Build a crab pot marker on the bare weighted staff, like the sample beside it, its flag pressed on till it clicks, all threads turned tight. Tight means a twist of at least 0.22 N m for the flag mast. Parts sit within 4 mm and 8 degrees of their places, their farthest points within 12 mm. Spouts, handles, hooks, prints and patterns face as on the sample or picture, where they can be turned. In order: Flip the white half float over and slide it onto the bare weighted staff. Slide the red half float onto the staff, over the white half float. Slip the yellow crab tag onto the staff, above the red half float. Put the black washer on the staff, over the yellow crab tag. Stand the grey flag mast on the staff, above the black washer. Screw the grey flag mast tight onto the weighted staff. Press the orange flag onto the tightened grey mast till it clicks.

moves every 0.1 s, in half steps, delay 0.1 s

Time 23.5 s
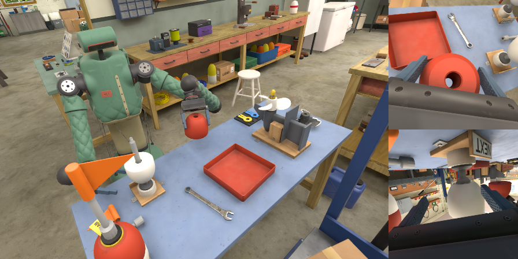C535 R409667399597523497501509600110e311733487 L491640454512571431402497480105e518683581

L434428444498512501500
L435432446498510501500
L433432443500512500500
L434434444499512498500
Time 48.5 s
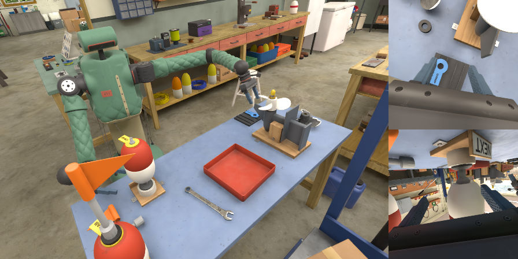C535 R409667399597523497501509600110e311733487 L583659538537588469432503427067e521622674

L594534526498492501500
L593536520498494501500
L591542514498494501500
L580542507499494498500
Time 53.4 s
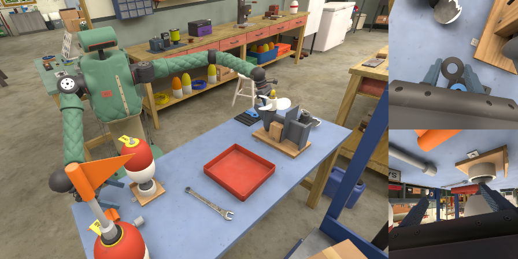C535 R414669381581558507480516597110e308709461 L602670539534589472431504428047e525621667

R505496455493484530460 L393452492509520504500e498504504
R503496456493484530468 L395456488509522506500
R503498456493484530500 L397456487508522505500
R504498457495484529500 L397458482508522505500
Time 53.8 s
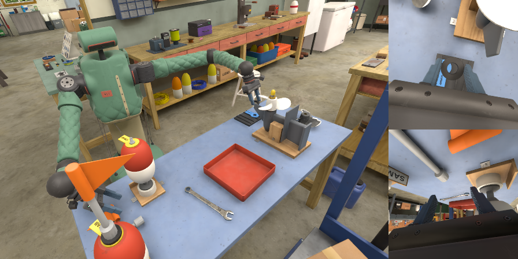C535 R416670371564575513464515592064e312691449 L580661537528592473421507440047e523622671

R505500459495482529500 L395458479506522506500
R507508462495482529500 L397458475503524505500
R508516467496484528500 L398460472503526505500
R507522477497486525500 L397460468503526505500
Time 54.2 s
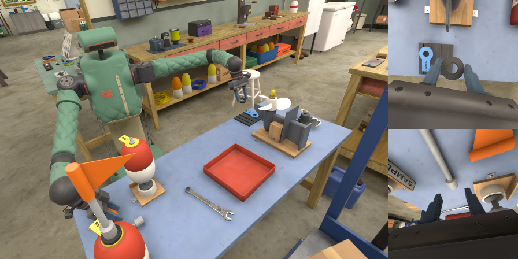C535 R417671362544588517449508586048e318672441 L558652533521594473412507454047e523621670

R506526487497486521500 L397460463503526505500
R504524495497490514500 L399460464500528504500
R503516501498494508500 L399458460499530506500
L400460457499530506500
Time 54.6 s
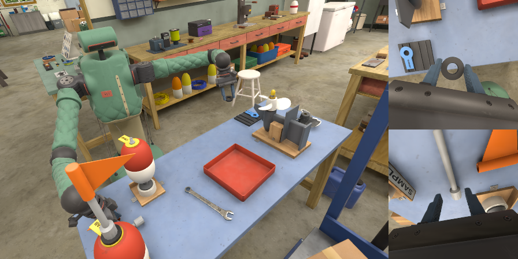C535 R419677358528594520440501580048e325662440 L537644525513595471404505472047e526621664

L400460454499530506500
R498498501 L404462452498532504500e520494431
L406464448496532505500e518490432
L408464444494532506500e519486424
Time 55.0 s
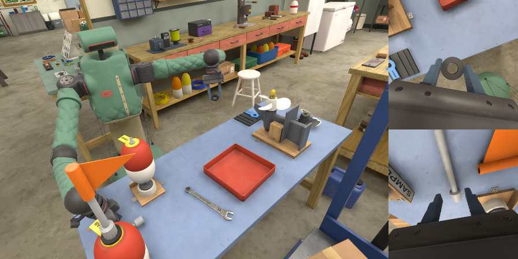C535 R419678358526595520439500579048e326661440 L516636515503595468400501495047e530620652

L407462443493534504500
L411464440493534504500
L411466438492534505500
L415466436490534504500
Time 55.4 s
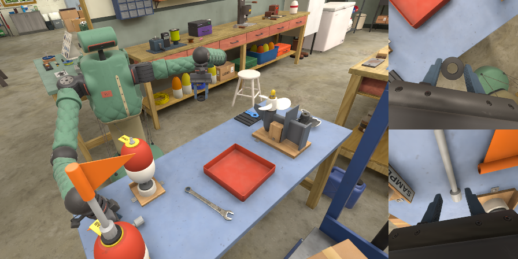C535 R419678358526595519439500580048e326662440 L496629502491593465402498521047e534617636

L415466433490536504500
L421466431490534504500
L422466429490532504500e503490404
L423468426490528504500e497484398
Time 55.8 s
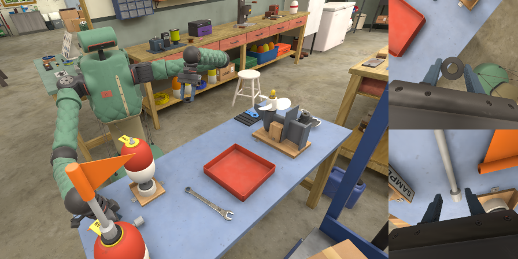C535 R419678358526595519439500580048e326662440 L479622487479591463411498545047e536615617

L426468424492522503500
L427470421494514501500
L433472419496508500500
L435474416
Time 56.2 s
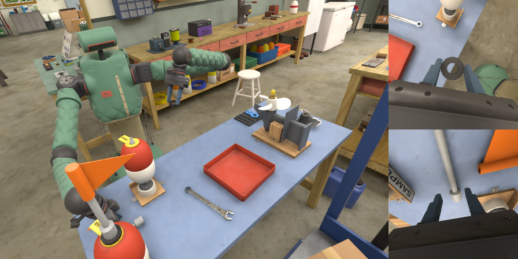C535 R419678358526595519439500580048e326662440 L463616470471588463420499560047e534611595

L440476415498502501500e472482392
L441476414
L444474410
L447480408
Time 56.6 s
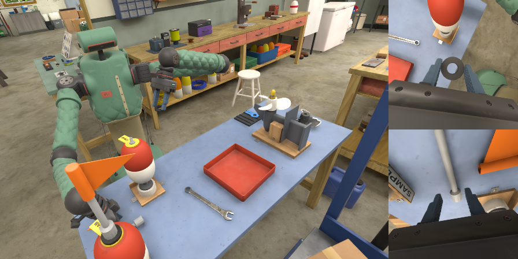C535 R419678358526595519439500580048e326662440 L450612451469588463422499562047e529606572

L450482409
L453484407
L457488404e448488405
L460492402
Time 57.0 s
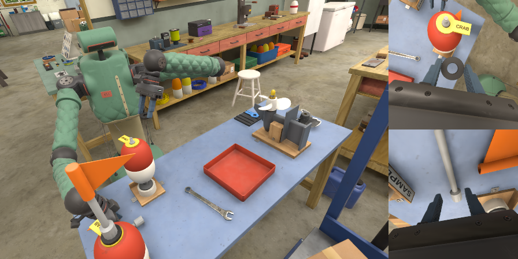C535 R419678358526595519439500580048e326662440 L439608430469588463421499562047e520603551

L465498411
L474506424
L479510440
L488510463
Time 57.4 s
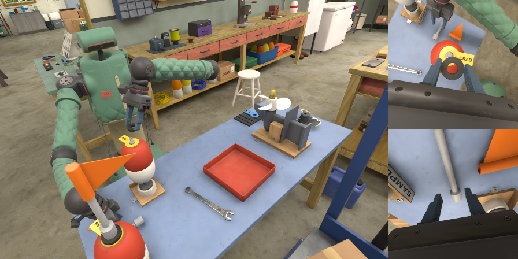C535 R419678358526595519439500580048e326662440 L432609411469588463422499562047e509600534

L493506481
L497500495
hold
hold
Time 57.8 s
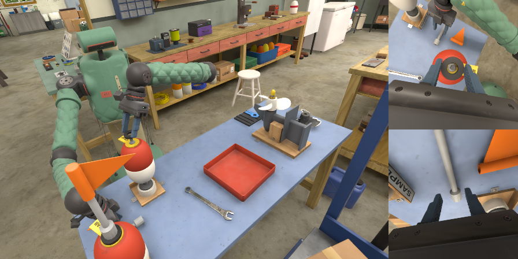C535 R419678358526595519439500580048e326662440 L431611405470587462421499562047e506601530

L497498502
hold
R499498503 L497500502
hold
hold
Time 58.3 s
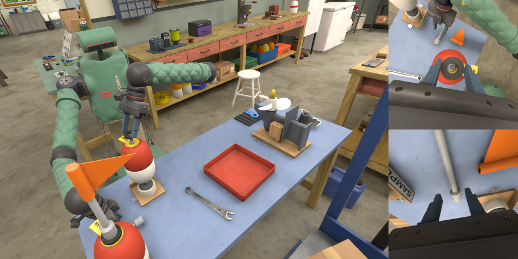C535 R419678358526595519439500580048e326662440 L431611405470587462421499562047e506601530

R499496503 L497496502
hold
R499498503
R499504503 L497500502
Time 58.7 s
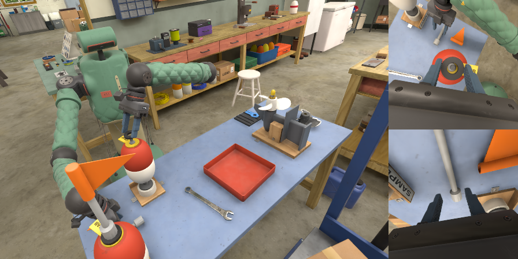C535 R420678358526595519439500580048e326662440 L431611405470587462421499562047e506601530

R501512506 L497504502
R506526510 L496510500
R509538511 L496514500
R509540511 L496516500
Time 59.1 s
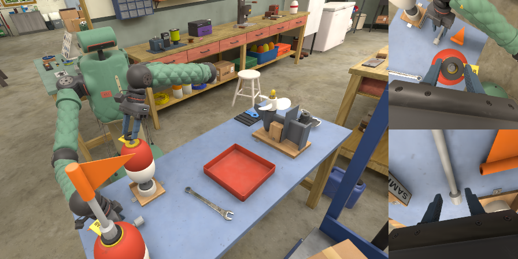C535 R421683359526595519439500580048e326664441 L430613405470587462421499562047e507602531

R509536511502500499478 L497516502499500498500
R506528510 L495512503
R504518507500502500500e524504508 L497510502
R500510504 L496508500
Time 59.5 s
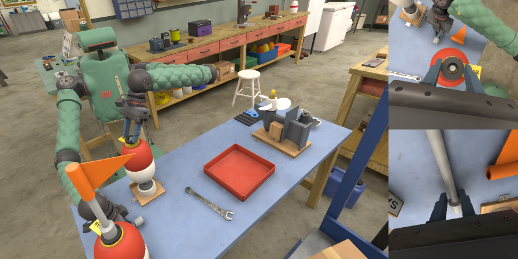C535 R423691361526594520439500580026e326668442 L430617405470588462421500562047e507604531

R500508504500500500486 L498508501
L497506502
R499500503500500500495 L497504502
hold
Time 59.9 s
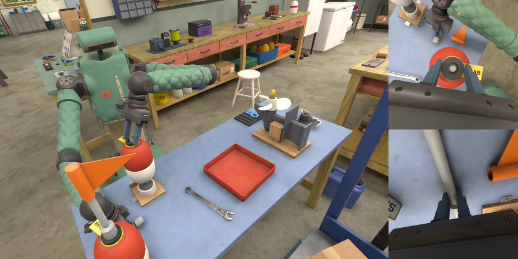C535 R424692361526594520440500580015e327670443 L430619405470587462421500562047e507605531

R499500503500500500495
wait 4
L497496499
hold
hold
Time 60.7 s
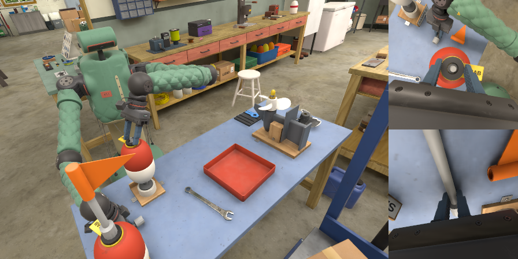C535 R424692362526594520440500580015e327670443 L430619405470588462421500562047e507605531

hold
L498496501502500499510
L498496501502500499507
hold
hold
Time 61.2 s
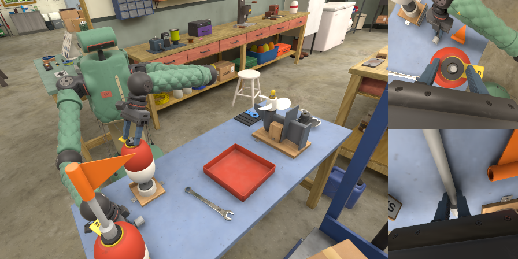C535 R424692362526594520440500580015e327670443 L430619405470588463421500562054e507605530

R497496502 L497492502500500500513
R497486502 L497484502
R498468501497498499500 L497468502
R501448502495496496500 L500452504500498500500
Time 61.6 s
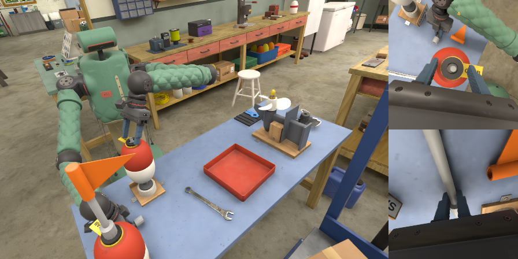C535 R424691361526595520440500580015e327669443 L430618405470588463421500562067e507605530

R501432502490494495500 L505434508502494499500
R500422500485490491500 L511420514504490500500e486460492
R503420501479486489500 L520410521509484499500
R506422501475484490500 L530404526513476499500
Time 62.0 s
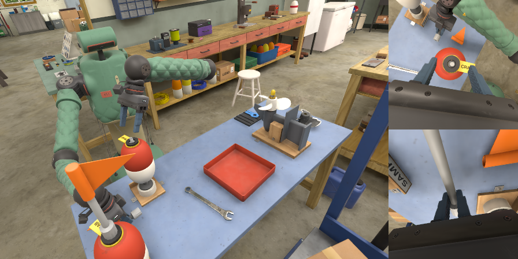C535 R424677361530595513435510575015e325666441 L432603407472589463418498557067e506597531

R508426502472482489500e501488494 L536406532516472499474
R510428501470482490500 L540406534515470498500
R512432504471482492500 L542408537517470497500
R511430507471480495500 L545408538517468497500
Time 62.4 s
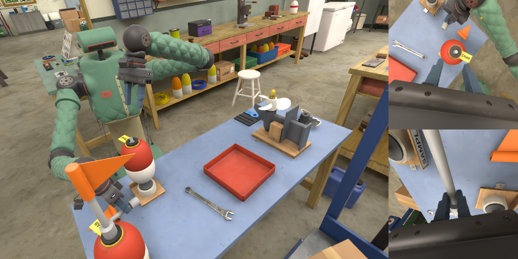C535 R427661361535593497427530562015e322664439 L441583413481593469408493538041e504584534

R511434507471480495500 L542416537514470496500
R513434509469482496500 L538428535511474495500
R514436510469482496500 L533442529508480497500
R515436512470480498500 L523458521505488497500
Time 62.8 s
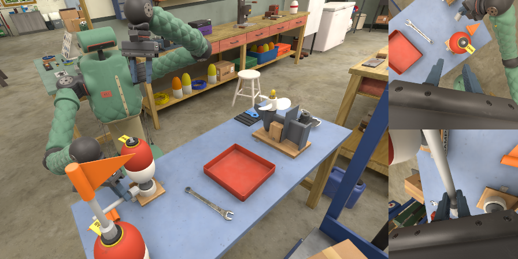C535 R430647363540590481421544542015e319660438 L451566421489596475402493517041e501572537

R516440514469480500500 L512476511503494498500
R515438517469480500500 L503488505
R513442518469482500500e503490498
R514442519469482500500
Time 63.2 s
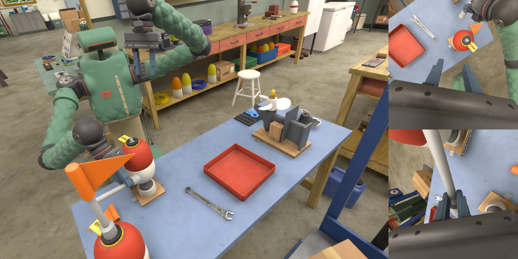C535 R434634366544584467416551519015e316656436 L454562423490597477401493513041e501569539

R515442524471480502500
R513442525469480503500
R513446528469482503500
R513450528471482502500
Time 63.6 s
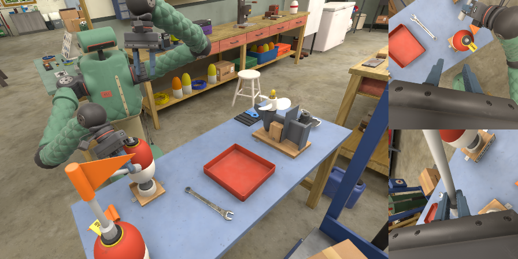C535 R437623371548575455414551494015e315652435 L454562423490597477401493513041e501569539

R512448530469480503500
R509450532469482503500 L496498500
R505452535469482503500
R505454537469482503500
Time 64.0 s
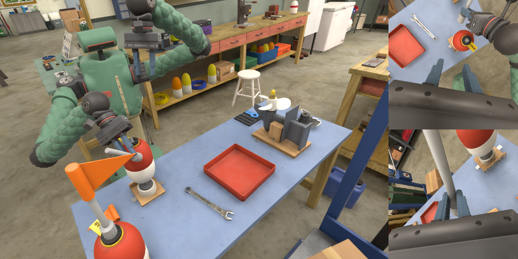C535 R440613377553565445415545471015e312649433 L453562423490597477401493513041e501569539

R501454539469484503500
R498458542469484503500
R496460543467484504500
R493462545467484504500
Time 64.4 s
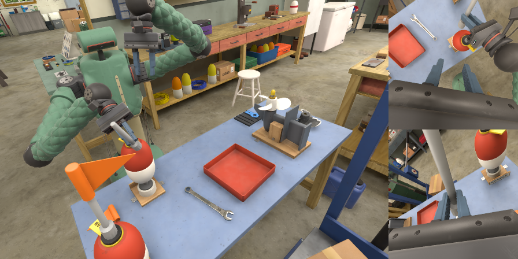C535 R441604386559552438419532451015e307647432 L453562423490597477401493513041e501569539

R485468545468486506500
R482472547467488504500
R478480547469488503500
R475490546470488505500
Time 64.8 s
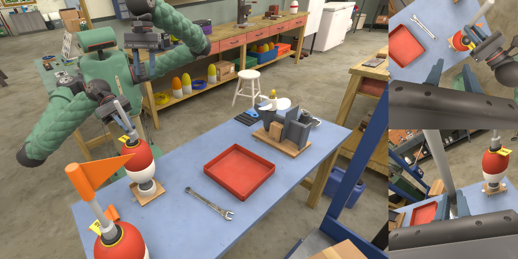C535 R438598396563538433424516437015e300646431 L453562423490597477401493513041e501569539

R473498540474492504500
R476506534481494503500
R483510522489496502500
R490510514496498500500
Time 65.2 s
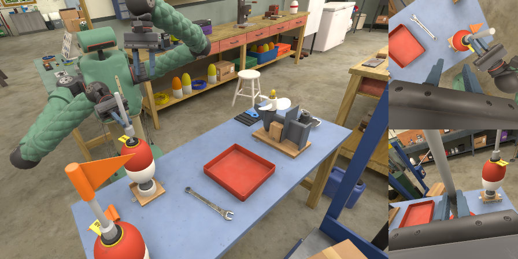C535 R433598404566528431427502431015e292648431 L453562423490597477401493513041e501569539

R494508506497500499500
hold
hold
hold
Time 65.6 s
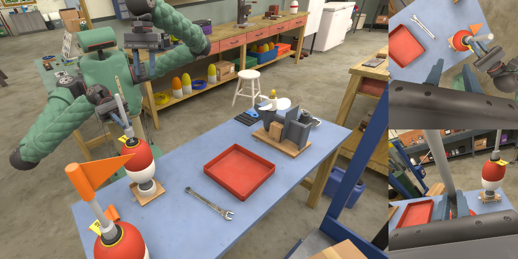C535 R433600405567527430428501431015e289650432 L453562423490597477401493513041e501569539

hold
hold
R497494502
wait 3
R498502501
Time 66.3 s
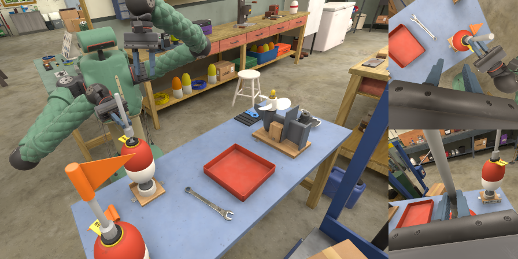C535 R432600405566527430428501431015e289650432 L453562423490597477401493513041e501569539

R498506501
R498508501
R498510501
R497510502
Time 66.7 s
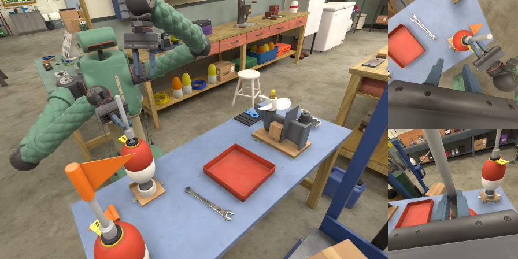C535 R433602404566527430428501431015e289651432 L453562423490597477401493513041e501569539

R497510502
R498508501
R498508501
R498506501
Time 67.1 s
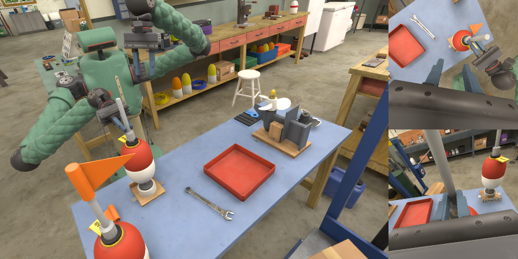C535 R432605405566527430428501431015e288653432 L453562423490597477401493513041e501569539

R498504501
hold
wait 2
R498498501500500500510
R498498501500500500507
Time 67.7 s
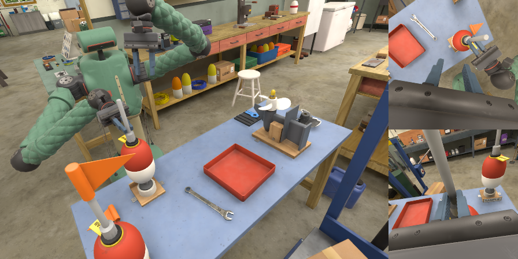C535 R432605405566527430428501431015e288653432 L453562423490597477401493513041e501569539

hold
hold
R496496505500500500526 L493496500
R489492512 L486494492500496500500e485496483
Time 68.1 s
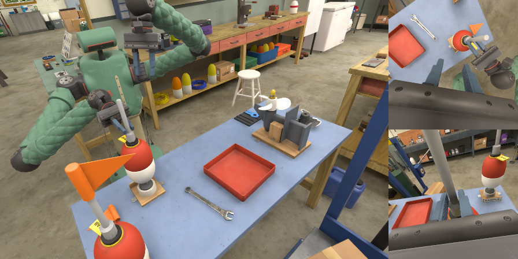C535 R432606405566527430428501431022e288653432 L453562423490597477401493513041e501569539

R478488518 L476494484501490502500
R468486527 L463494476503486505500
R458492531501500502500 L454498468504480507500
R447500529505498504500 L449500464507472507500
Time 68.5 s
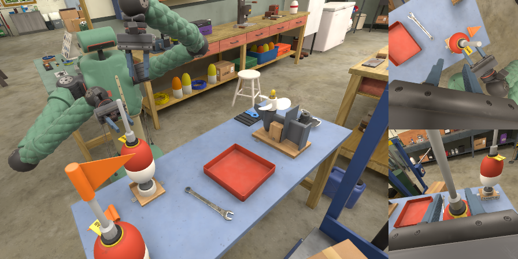C535 R427604409566527430427500431048e285653432 L448562418489597477401490505041e497567535

R435514517510498508500 L449500464512470504500
R428532502513498513500 L452502469514470500500
R424550489515496517500 L456510471517470497500e434482447
R427562477519496519500 L462516477520472494500e429472455
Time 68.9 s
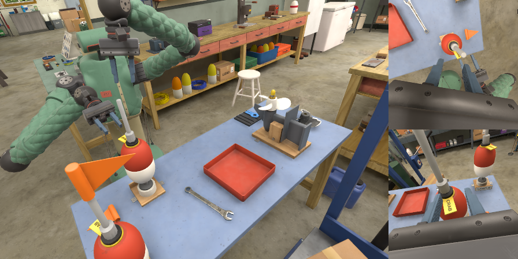C535 R413610411565537434428500430048e274653433 L438563411492598485402489481041e487564526

R434572466521498522500 L469520481519476493500e432470463
R445580457522500524500 L479520489516480492500e441472471
R460584452522500524496 L488520496512486493500e455480477
R473586449521500522500 L494514499507492496500e468490482
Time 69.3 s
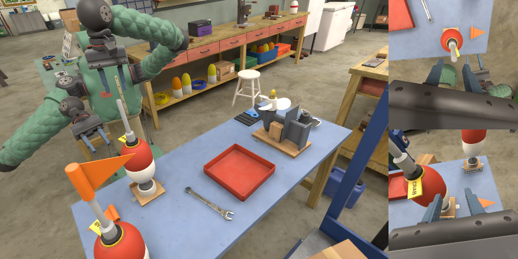C535 R400626402558557442429500429048e259655436 L431568406499600498407498464041e475556521

R485584446520502521500 L500508500503496498500e477500486
R493586443521506522500
R503586444521506522500 L500498504
R509584447520506521500
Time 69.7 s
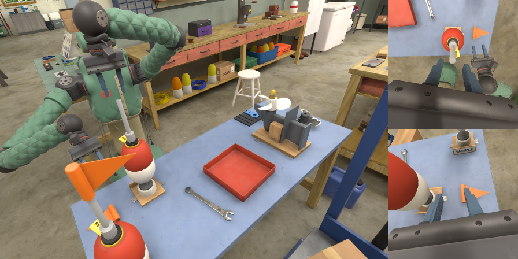C535 R397646390546574452428500431044e258657437 L431570406500600500408500461041e471553521

R516586450522508519500
R520588452521510518500
R519580459517508515500
R518574465516508514500
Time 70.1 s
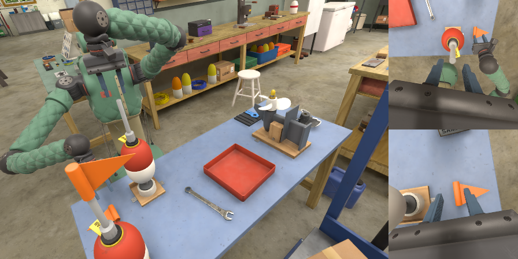C535 R400666378533587462424500435044e268659436 L431570406500600500408500461041e471553521

R516556476511506510500
R512540485506504506500
R507520493502502503500
R503506498
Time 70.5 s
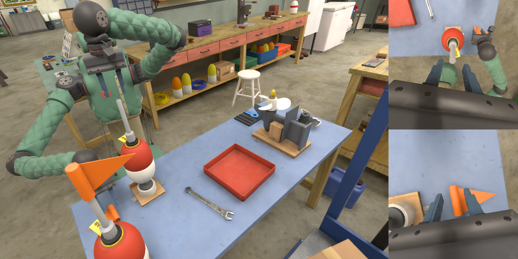C535 R403678373526591468422500438044e276661435 L431570406500600500408500461041e471553521

R501498502
hold
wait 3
R504496502 L503498505
hold
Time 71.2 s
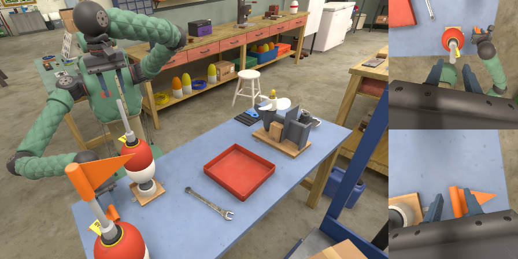C535 R403678373525591468422500438044e276662435 L431570406500600500408500461041e471553521

L503498505
hold
hold
R500490512
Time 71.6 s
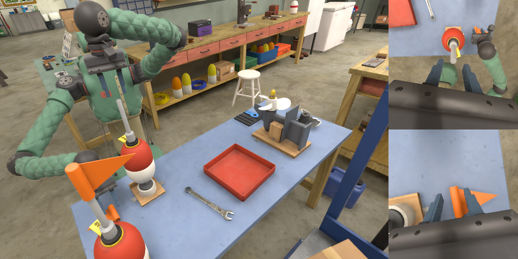C535 R404678373525591468422500438044e277662435 L431570406500600500408500461041e472553521

R499482522499498498500
R499468536499494494500
R498456549496490490500
R498440560493486485500
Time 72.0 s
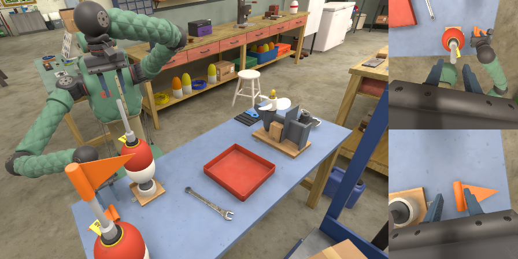C535 R403674378529590468424502436044e275661435 L431570406500600500408500461041e472553521

R500428571493484481500
R501424573492486479500
R505418575489486479500
R507418571486488478500
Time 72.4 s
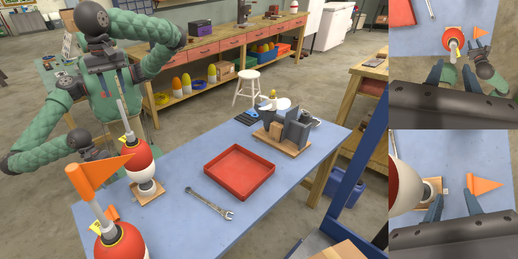C535 R403659393545583466431507428044e266661437 L431570406500600500408500461041e472553521

R509414570484492479510
R514414567483496480500
R520412563480498479500
R528418556478500481500
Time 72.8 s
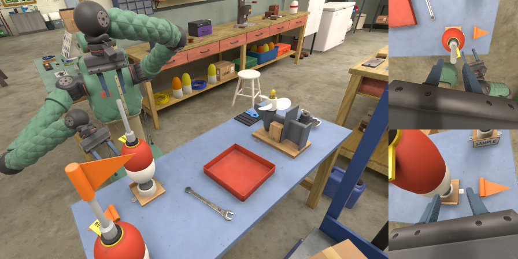C535 R405641408559570459437508423054e262660437 L431570406500600500408500461041e472553521

R534422547478504483500
R541432536477506486500
R546446521480504487500
R545462507484504489500
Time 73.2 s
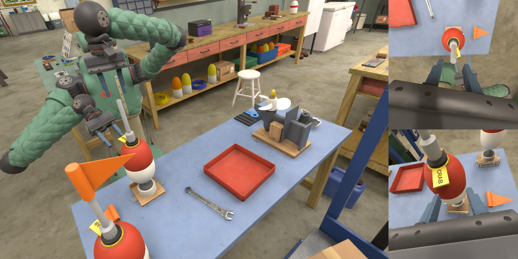C535 R413626416565555447435503424054e268658435 L431570406500600500408500461041e472553521

R538478497489502493500e533498496
R529490494493502497500
R519496493496500498500
R508498495497494499500
